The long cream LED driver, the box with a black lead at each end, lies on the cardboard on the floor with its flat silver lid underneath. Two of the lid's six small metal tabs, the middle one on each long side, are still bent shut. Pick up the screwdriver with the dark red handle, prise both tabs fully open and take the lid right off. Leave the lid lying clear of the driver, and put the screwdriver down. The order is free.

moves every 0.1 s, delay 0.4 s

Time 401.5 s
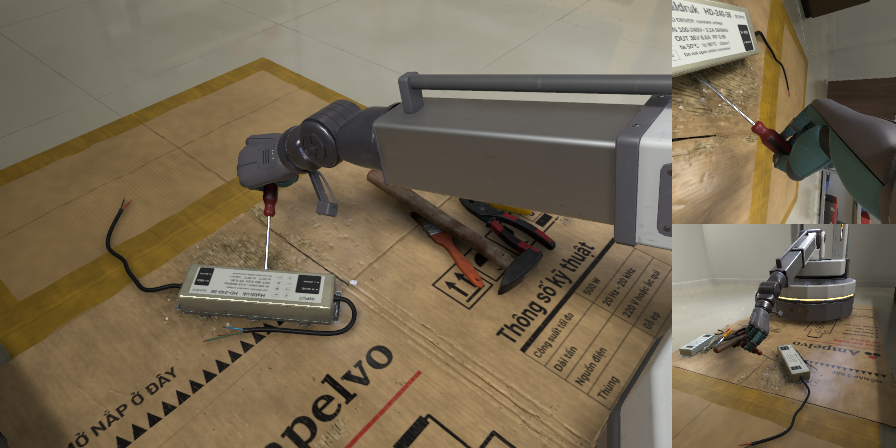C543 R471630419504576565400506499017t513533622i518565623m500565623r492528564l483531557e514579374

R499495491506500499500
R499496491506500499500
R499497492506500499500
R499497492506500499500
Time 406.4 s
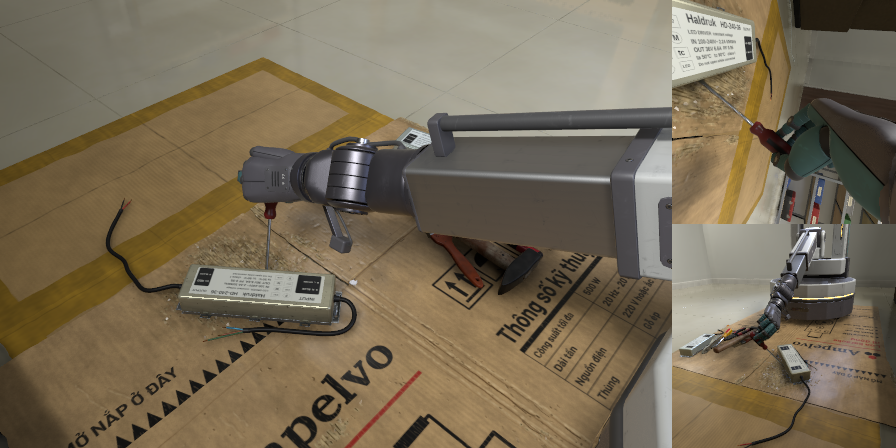C543 R472624412491558581400494493016t515532622i525564623m502563622r492529564l483531557e522585362

R503504498500484510500t511545470i495470489
R503504499501484512500
R503504500500484511500t512544470m503479489
R503503501500484511500i499471489
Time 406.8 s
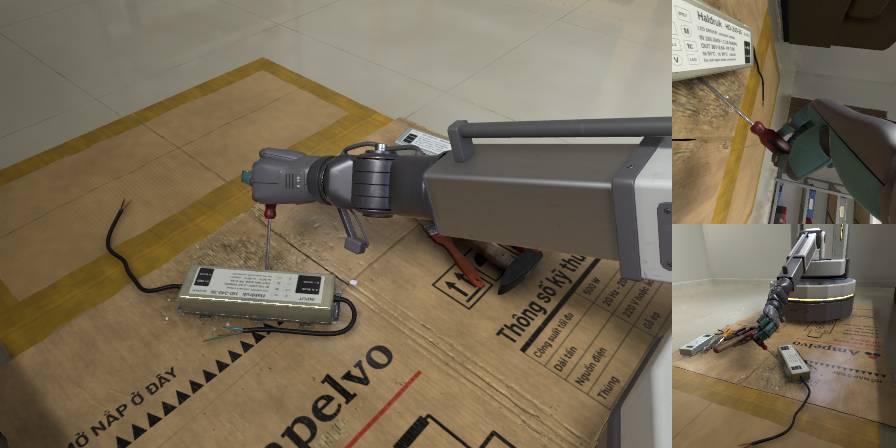C543 R472624412474555579404485479016t514533622i525565623m502564622r492529564l483531557e529588366

R502503501500484512500
R503502503500485512500t513543471i500470490m507478489
R502502503500485512500t513542472i500468489m507476487
R502501503500484512500t512540474m507475487
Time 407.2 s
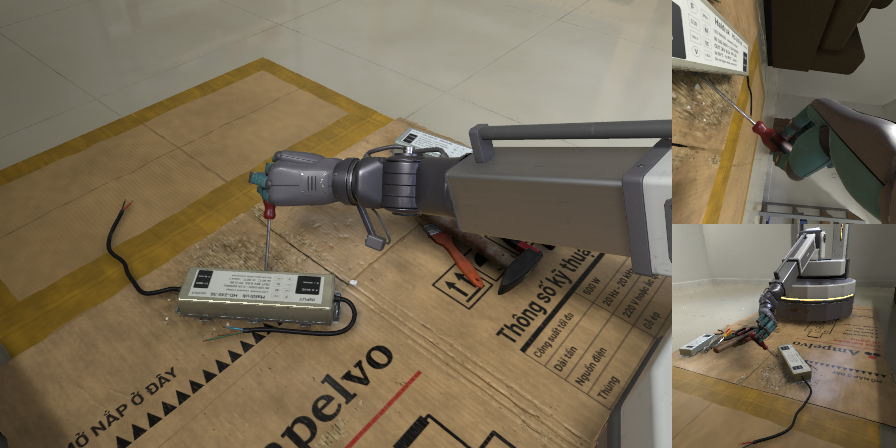C543 R472625412450548572414471459016t513535621i520566623m498564622r492529564l483531557e537595373

R502502503500485511500
R502503502500487510500t510538476i499464488m503472486
R501503501500490508500
R500503500500493505500
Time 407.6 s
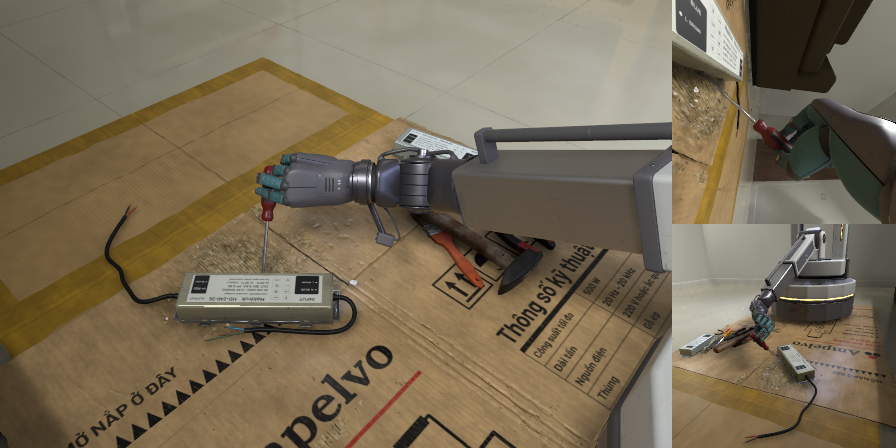C543 R473625412430538560429460442017t515538620i521570624m502568624r492529564l483531557e541602384

hold
Rm499473486
hold
hold
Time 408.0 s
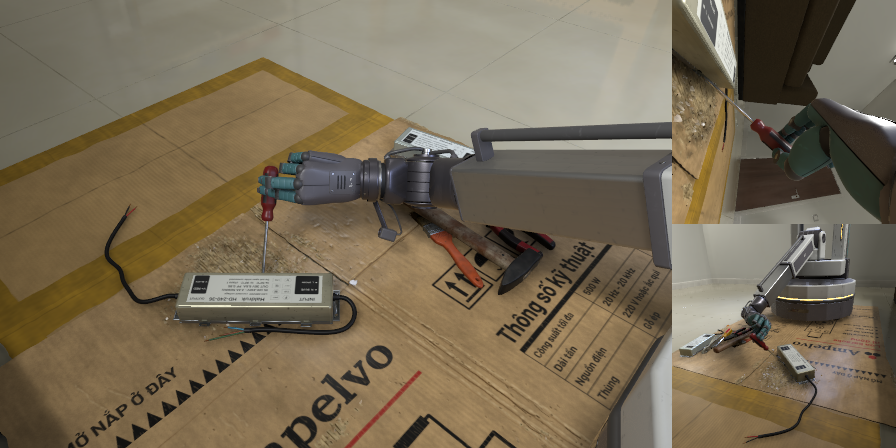C543 R473626413419531550441454433017t517537620i521569624m506568624r492529564l483531557e543608391

R498501500500501498500
R497501499499504495500
R496500499499506493500
R496500499499507491500
R496500499499508490500
R496500499499509490500t506540475i499468489m498476487
